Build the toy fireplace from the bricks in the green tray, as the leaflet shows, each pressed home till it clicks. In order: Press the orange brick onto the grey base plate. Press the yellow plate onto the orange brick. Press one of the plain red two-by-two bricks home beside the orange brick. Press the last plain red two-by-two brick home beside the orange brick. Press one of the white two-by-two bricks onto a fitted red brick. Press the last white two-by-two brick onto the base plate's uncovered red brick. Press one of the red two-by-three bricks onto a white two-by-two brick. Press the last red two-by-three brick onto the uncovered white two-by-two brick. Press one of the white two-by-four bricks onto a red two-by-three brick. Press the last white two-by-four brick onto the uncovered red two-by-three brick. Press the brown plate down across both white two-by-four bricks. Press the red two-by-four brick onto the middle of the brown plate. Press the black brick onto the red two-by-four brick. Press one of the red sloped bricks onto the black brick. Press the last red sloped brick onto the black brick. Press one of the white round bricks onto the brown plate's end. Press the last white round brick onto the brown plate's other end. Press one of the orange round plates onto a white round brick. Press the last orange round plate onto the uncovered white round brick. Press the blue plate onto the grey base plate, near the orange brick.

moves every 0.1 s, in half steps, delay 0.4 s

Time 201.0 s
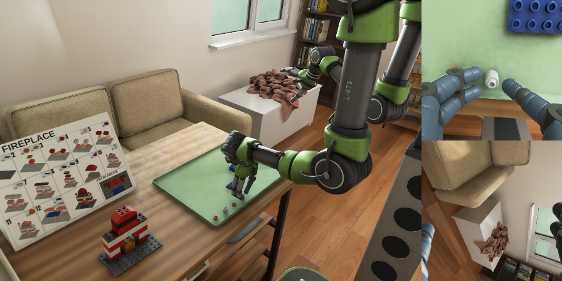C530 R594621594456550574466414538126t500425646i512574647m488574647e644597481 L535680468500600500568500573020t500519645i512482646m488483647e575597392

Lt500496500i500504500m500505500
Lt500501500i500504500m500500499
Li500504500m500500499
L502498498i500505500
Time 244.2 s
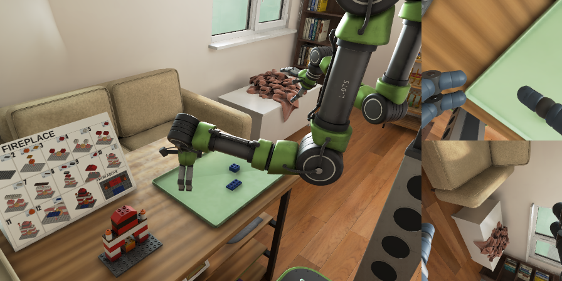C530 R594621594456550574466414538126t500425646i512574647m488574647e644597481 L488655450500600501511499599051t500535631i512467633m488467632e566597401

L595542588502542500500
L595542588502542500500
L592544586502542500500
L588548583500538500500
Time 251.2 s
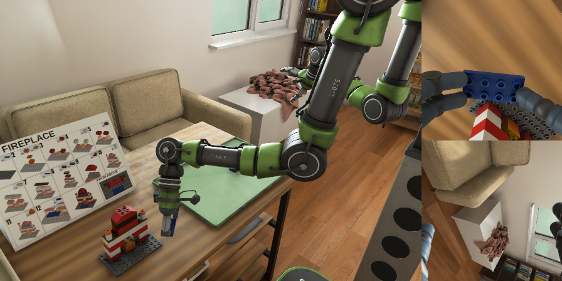C530 R594621594456550574466414538126t500425646i512574647m488574647e644597481 L473672415500600508487508401047t500532629i512468631m488468631e558597404

L451528495501552506500
hold
L492502499501510504500
L500500500
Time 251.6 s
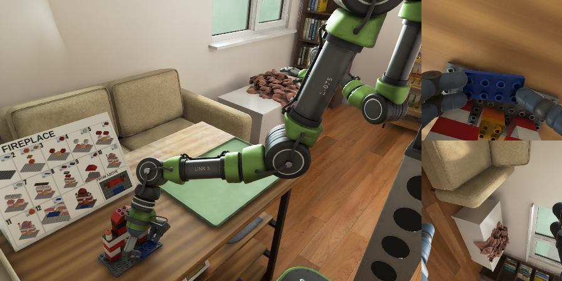C530 R594621594456550574466414538126t500425646i512574647m488574647e644597481 L458680402505600503446505416047t500532629i512468631m488468631e547595404

hold
hold
hold
L502502500
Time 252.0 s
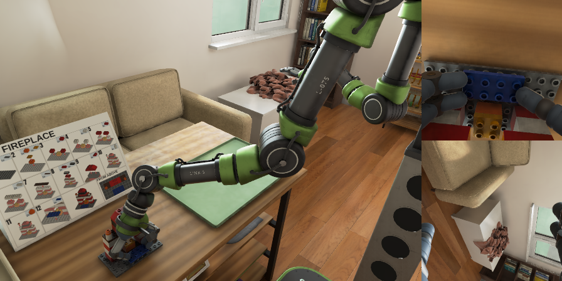C530 R594621594456550574466414538126t500425646i512574647m488574647e644597481 L453682402503600502432504427047t500532629i512468631m488468631e544594404

L504504499
L504506499
L502506500
hold
L500504500
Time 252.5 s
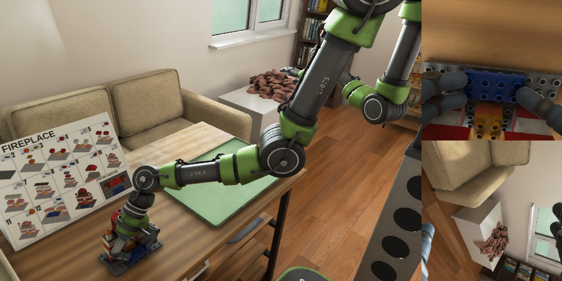C530 R594621594456550574466414538126t500425646i512574647m488574647e644597481 L453683402503600503432504427047t500532629i512468631m488468631e544594404

L502508500
L502514500
L504518499t500490498
L504524497
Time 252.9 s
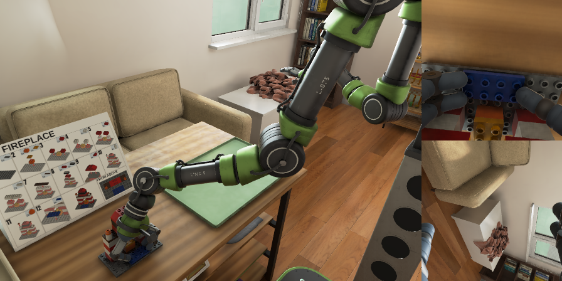C530 R594621594456550574466414538126t500425646i512574647m488574647e644597481 L454684402503600503432504427047t500532629i512468631m488468631e543594404

L504528497
L506532497t500489496
hold
hold
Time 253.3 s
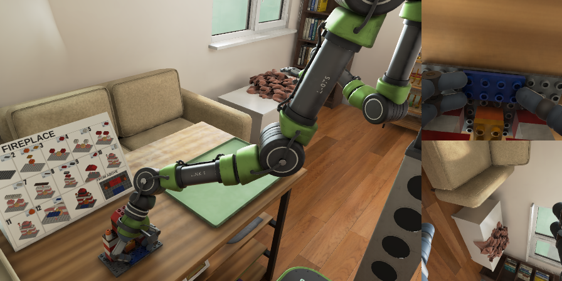C530 R595621594456550574467414538126t500425646i512574647m488574647e644597481 L454684402502600502432503427047t500533629i512468630m488468630e543594404

hold
L504512497
L504502497t500492498i500507499m500507499
L502498498t500497500i500502500m500503500
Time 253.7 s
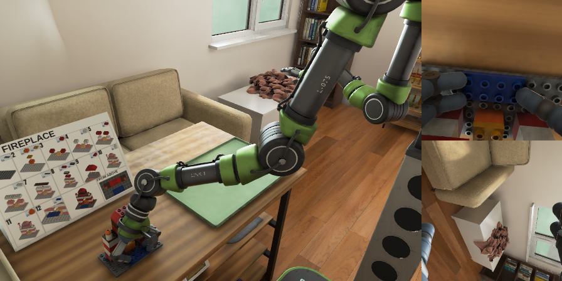C530 R595621594455550574467414538126t500425646i512574647m488574647e644597481 L454685402501600502432503427048t500532628i512468629m488468629e542594404

L502494498t500501501i500499501m500499501
L502492498t500502503i500498503m500498503
L504488499t500504505i500497505m500497505
L504482499i500497504m500497504
L506474499t500503504i500498504m500498504
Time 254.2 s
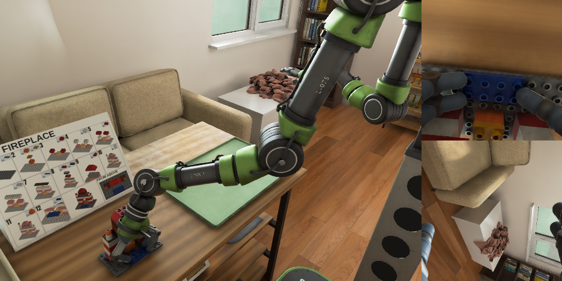C530 R594621594456550574466414538126t500425646i512574647m488574647e644598481 L454685402503600502432503427047t500532628i512468630m488468629e543594404

L519458491t500510513i500494511m500494512
L538444485t500510512i500488512m500488512
L563432485t500507508i500490508
L580424491t500505503
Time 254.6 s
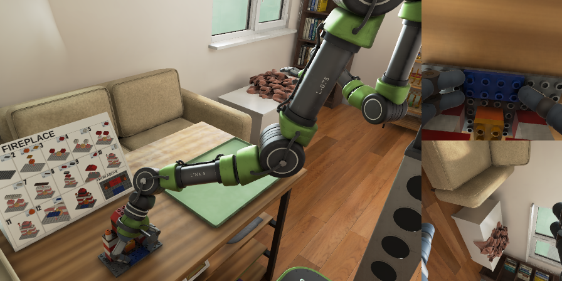C530 R594621594456550574466414538126t500425646i512574647m488574647e644597481 L454684402503600503432504427054t500536632i512465634m488465634e544594404

L591424504t500503501
L597426513
L599430519
L598434521
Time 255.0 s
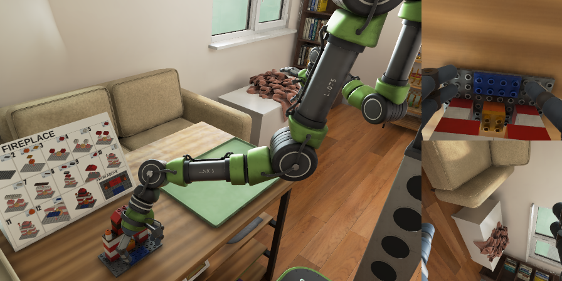C530 R594621594456550574466414538126t500425646i512574647m488574647e644597481 L459675400503600503432504427076t500546644i512453646m488453646e553596403

L583444519
L565456515
L540474509
L519488504
